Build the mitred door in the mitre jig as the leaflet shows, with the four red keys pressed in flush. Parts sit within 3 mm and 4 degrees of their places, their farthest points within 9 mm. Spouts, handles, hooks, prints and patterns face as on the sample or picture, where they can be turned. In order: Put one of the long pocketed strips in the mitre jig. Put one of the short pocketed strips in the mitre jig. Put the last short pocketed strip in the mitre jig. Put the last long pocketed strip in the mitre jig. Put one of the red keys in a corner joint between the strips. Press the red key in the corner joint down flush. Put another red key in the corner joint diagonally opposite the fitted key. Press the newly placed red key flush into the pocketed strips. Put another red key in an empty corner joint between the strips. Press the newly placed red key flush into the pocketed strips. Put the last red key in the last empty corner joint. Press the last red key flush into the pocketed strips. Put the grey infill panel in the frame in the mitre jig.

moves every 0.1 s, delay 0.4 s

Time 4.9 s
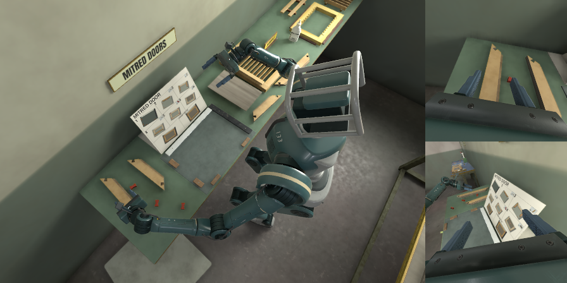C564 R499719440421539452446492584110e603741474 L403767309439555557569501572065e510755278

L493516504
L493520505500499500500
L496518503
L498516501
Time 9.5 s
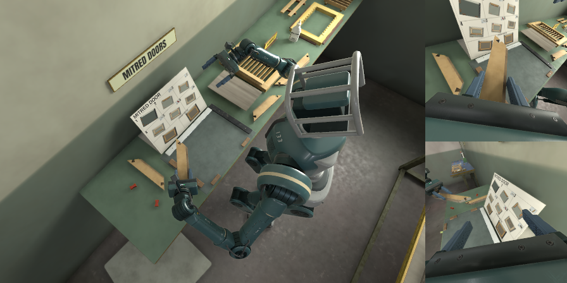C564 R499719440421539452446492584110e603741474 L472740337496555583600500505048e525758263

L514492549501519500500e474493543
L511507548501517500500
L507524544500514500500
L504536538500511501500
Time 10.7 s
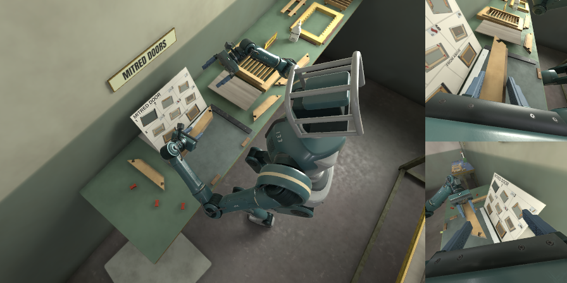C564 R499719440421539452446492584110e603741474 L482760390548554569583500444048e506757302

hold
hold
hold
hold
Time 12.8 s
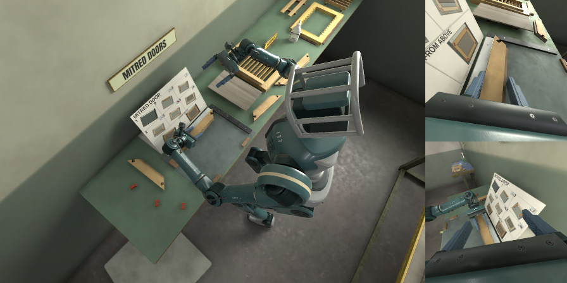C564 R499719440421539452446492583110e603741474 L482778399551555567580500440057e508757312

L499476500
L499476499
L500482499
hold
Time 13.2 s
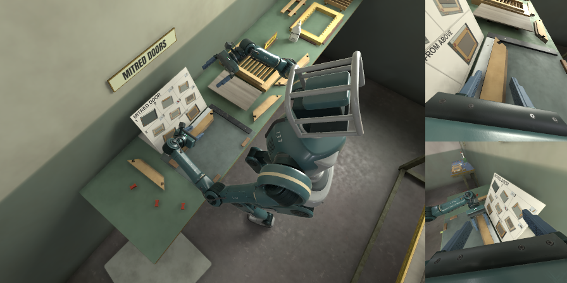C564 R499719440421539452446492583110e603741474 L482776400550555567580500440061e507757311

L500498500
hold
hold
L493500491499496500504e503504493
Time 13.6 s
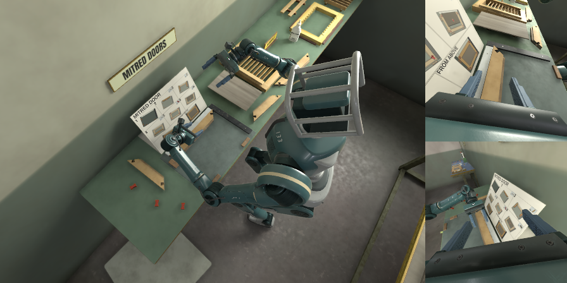C564 R499719440421539452446492583110e603741474 L482767399550555567580500440061e505755311

L485499480499491500500e505507482
L478498469500485500500
L473497463500482501500
L470497459499481501500
L470496459499481500500
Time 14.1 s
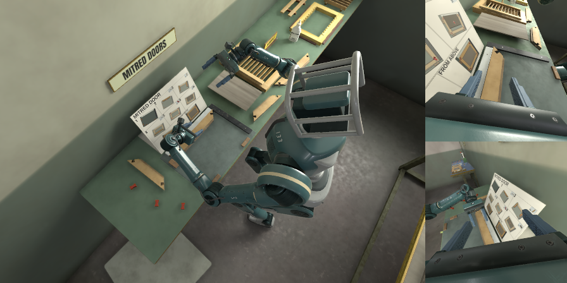C564 R499719440421539452446492583110e603741474 L480767397547555569582499443065e506756308

L470497459500481500500e510504469
L470497461500480500500e511503473
L472497466499480500500e510502476
L474497472499481500500
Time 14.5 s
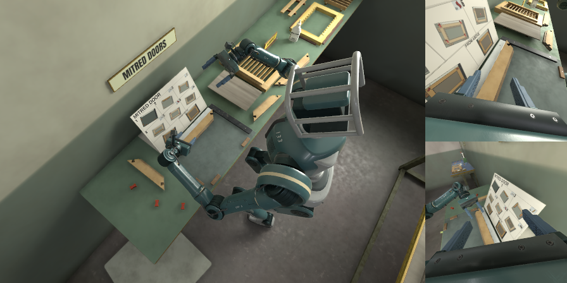C564 R499719440421539452445492583110e603741474 L468766381528556578594500466065e509758292

L476499479499481500500
L478500485499480500500
L481500491499480500500
L482499495500481500500
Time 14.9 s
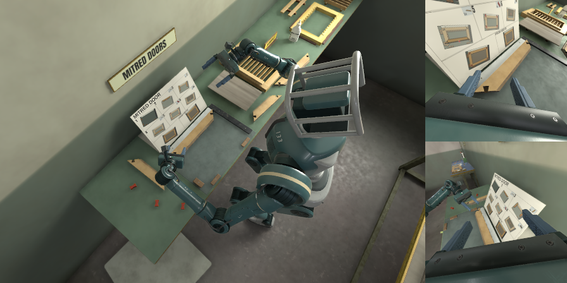C564 R499719440421539452445492583110e603741474 L456764365504557582600500495065e513760282

L482500496499481500500
L482501495499480500500e506506504
L482501493499480500500e506507505
L480503489499480500500e505506505
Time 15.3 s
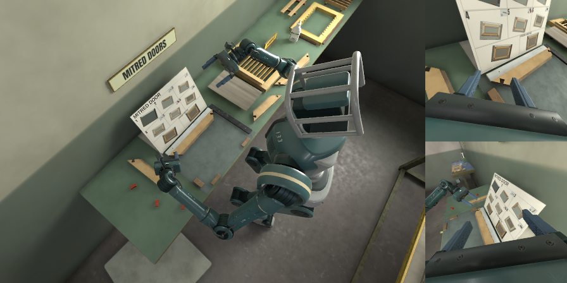C564 R499719440421539452446492583110e603741474 L447764360481558579597501523065e516761278

L478505484499481499500e504504504
L477506481500481499500
L477506478500481500500
L477507476499482500500
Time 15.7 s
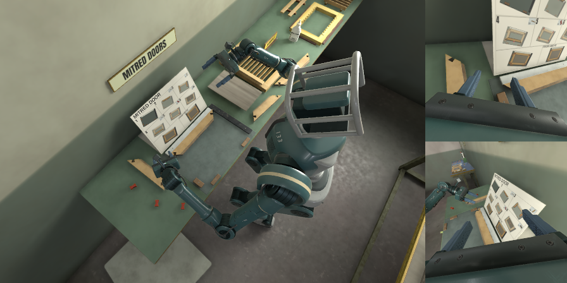C564 R499719440421539452446492583110e603741474 L438764356457559568585501553065e518763280

L481506479499485500500
L487505485499489500500
L494503492
hold
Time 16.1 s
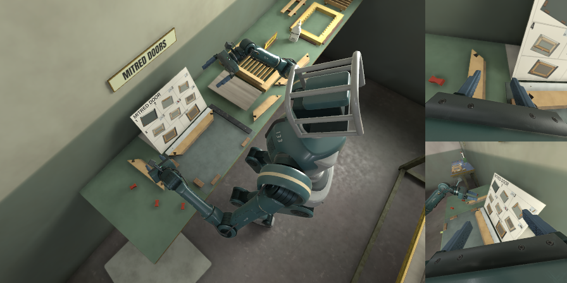C564 R499719440421539452446492583110e603741474 L430766349442559556570501572065e520764281

hold
hold
hold
L496508503
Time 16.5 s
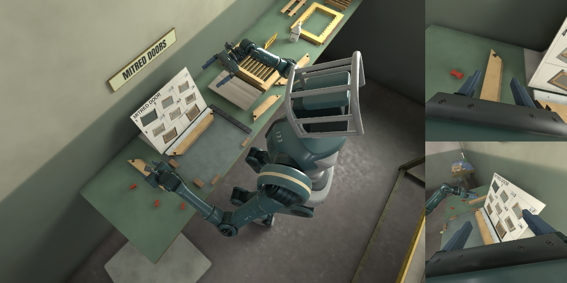C564 R499719440421539452446492584110e603741474 L425768343435560547560502580065e520765282

L492515506501500500500
L492518506
L495517504
L497516501
L499514500
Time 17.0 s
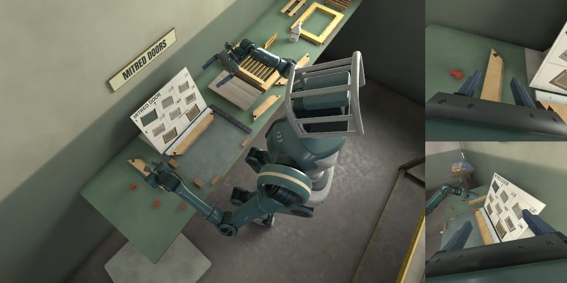C564 R499719440421539452446492584110e603741474 L424771344435560548560501580065e520765283

L500508500
hold
hold
L500500500500499500460
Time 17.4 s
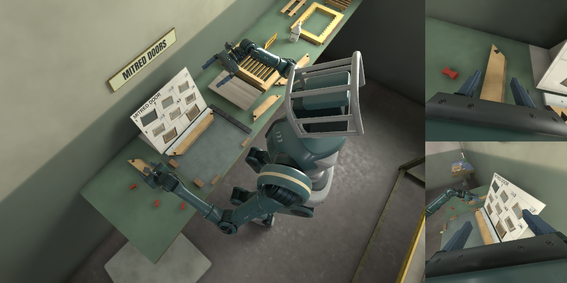C564 R499719440421539452446492583110e603741474 L422778345435559548560501580065e521766284

L500500500500499500460
L500500500500500500460
L500500500500500500460
L500498500500500500490
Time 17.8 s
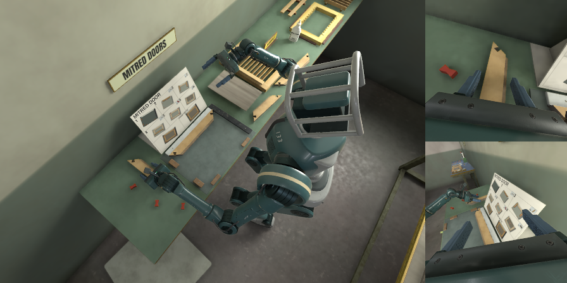C564 R499719440421539452446492583110e603741474 L422779345435559548560501580059e521766284

L500488500500500500490
L500476500500500500490
L500472500
L500476500
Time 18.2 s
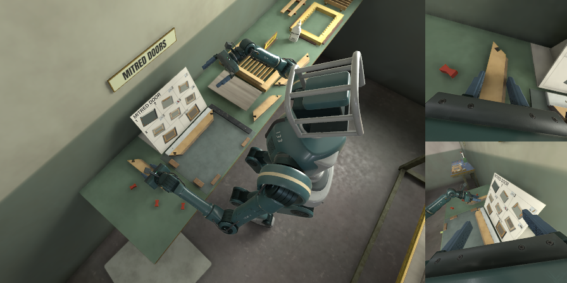C564 R499719440421539452446492583110e603741474 L422779345435559547560501580048e521766284

L500485500
L500494499
hold
hold
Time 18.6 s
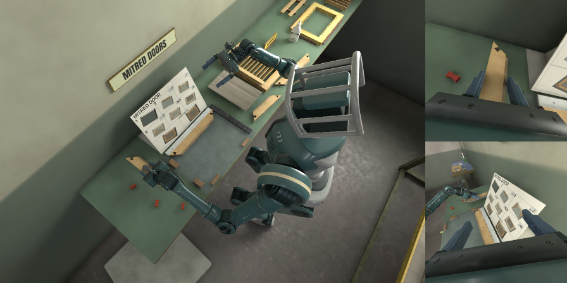C564 R499719440421539452446492583110e603741474 L422769345435559547560501580048e518764284

B499500500
B497496505
B493490513
B488482522
B484475529
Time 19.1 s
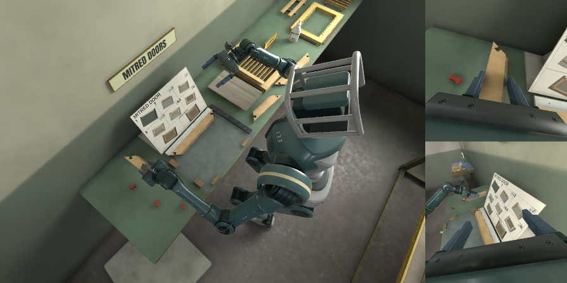C564 R499719440421539452446492583110e603741474 L422767345435560547560501580048e518764284

B481470536
B479467540
B478465542
B478466542
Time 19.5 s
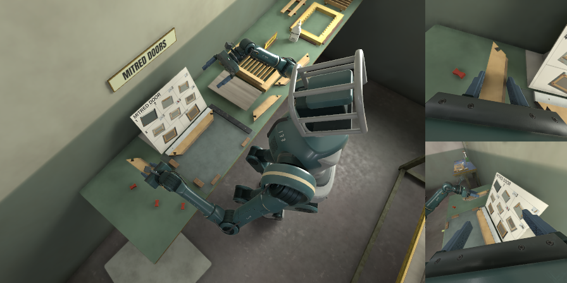C564 R501719439423539449442492581110e603741479 L428767340433560544556501583048e528764284

L500500501 B480468540
B482472535
B485477528
B489484520
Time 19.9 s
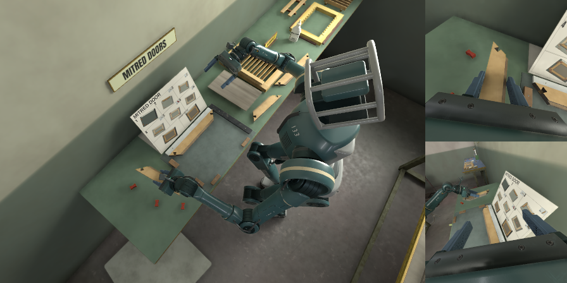C564 R505719437430539440433492574110e601741488 L444767330428559536546501589048e551764286

B494491511
hold
hold
hold
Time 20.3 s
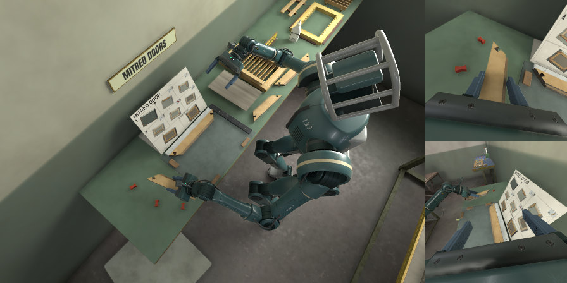C564 R508719435436539434426492567110e599741495 L457767323425559529537501593048e566764289

hold
hold
L507495510500503500500
L515491522500507500500
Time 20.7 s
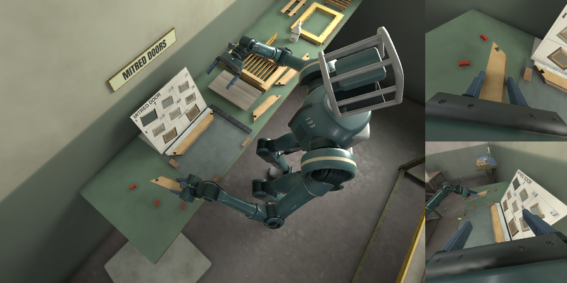C564 R508719435437539433425492566110e599741496 L459768323425560528536501593048e567764289

L522491534500510500500
L527494542500512500500
L528504544500513500500
L526512540500513500500
